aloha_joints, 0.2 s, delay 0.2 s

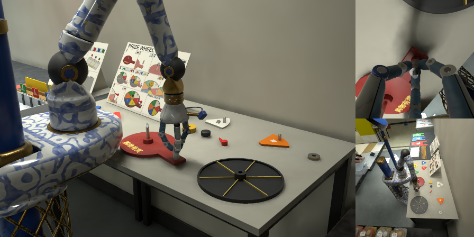R joints 29 26 -16 138 23 17 123, 284 -208 56, 1 -1 -100, -99 13 -1, 14, tips 0 -14 146, 15 7 146, -11 9 146. Torso joints 577. Base. Camera -543 -998 576, 68 64 -35, 68 -73 -2
[0.498, 0.447, -0.272, 2.417, 0.399, 0.301, 2.146, 0.10, 0.000, -0.014, 0.146, 0.015, 0.007, 0.146, -0.011, 0.009, 0.146, 0.577, 0.000, 0.000, 0.000]

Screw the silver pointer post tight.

[0.395, 0.459, -0.386, 2.419, 0.548, 0.325, 2.516, 0.08, 0.000, 0.008, 0.133, -0.015, -0.006, 0.126, 0.013, -0.011, 0.127, 0.577, 0.000, 0.000, 0.000]
